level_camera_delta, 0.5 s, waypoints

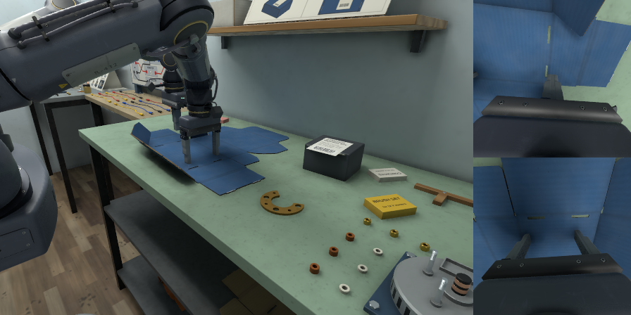R -100 300 752, 0 100 0, -75 0 -66, 89. L -204 262 923, 0 100 0, -63 0 78, 0. Base. Camera 315, 0 38 93, 100 0 0

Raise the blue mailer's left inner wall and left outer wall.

R499510499500499500501 L400506577499500500501 B500500500
